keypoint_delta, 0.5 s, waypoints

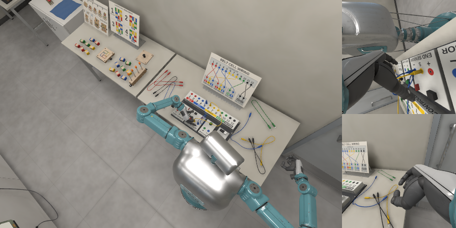R 536 1328 221, -51 70 49, 69 0 72, 9, tips 17 30 106, 18 64 108, 6 44 74. L -9 1454 582, 71 70 6, -9 0 100, 70, tips 16 11 123, 15 -105 124, 6 -44 74. Base. Camera 2387, -12 91 39, 99 13 0

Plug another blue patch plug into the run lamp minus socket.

R500500500503500504497500497t500500500i500500499m499500500 L480469499504498477499499522t499487501i500519502m500500500
